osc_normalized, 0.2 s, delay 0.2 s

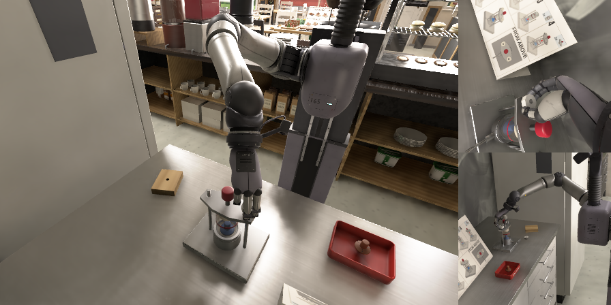R 608 -37 163, 0 0 -100, 87 49 0, 21, tips 12 22 104, 20 56 105, 5 56 105, -8 36 46. Base. Camera 888 68 510, -71 -38 -59, -48 87 2

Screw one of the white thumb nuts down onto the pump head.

[0.000, 0.000, 0.000, 0.000, 0.000, 0.000, 0.84, 0.000, 0.000, 0.000, 0.000, 0.000, 0.000, 0.000, 0.000, 0.000, 0.000, 0.000, 0.000, 0.000, 0.000, 0.000]
